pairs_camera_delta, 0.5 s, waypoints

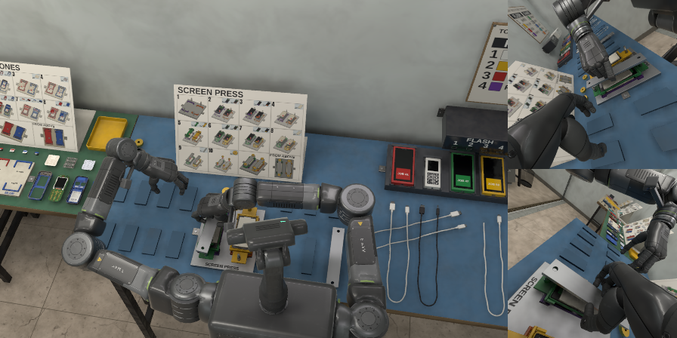R -129 167 1814, 0 56 83, -97 -20 14, 20, tips 17 22 107, 17 68 108, 6 45 63, -10 43 56, -22 42 51. L -261 65 1847, 6 57 82, -100 3 5, 60, tips 15 -9 125, 24 -84 125, 7 -84 125, -9 -40 66, -21 -39 59. Base. Camera 1635, -6 -57 -82

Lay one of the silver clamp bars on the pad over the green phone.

R: position x=+0 y=+4 z=+7 rotation rx=-0.1 ry=+0.0 rz=+0.0 grip=-15 thumb thumb_x=-2 thumb_y=+3 thumb_z=-1 index index_x=+1 index_y=-7 index_z=-3 middle middle_x=+0 middle_y=+0 middle_z=+0 ring ring_x=+0 ring_y=+0 ring_z=+0 little little_x=+1 little_y=-1 little_z=+1 | L: position x=+0 y=+0 z=+0 rotation rx=+0.0 ry=-0.1 rz=+0.0 grip=+1 thumb thumb_x=+0 thumb_y=+0 thumb_z=+0 index index_x=+0 index_y=+0 index_z=+0 middle middle_x=+0 middle_y=+0 middle_z=+0 ring ring_x=+0 ring_y=+0 ring_z=+0 little little_x=+0 little_y=+0 little_z=+0 | base forward=+0 left=+0 turn_left=+0.0
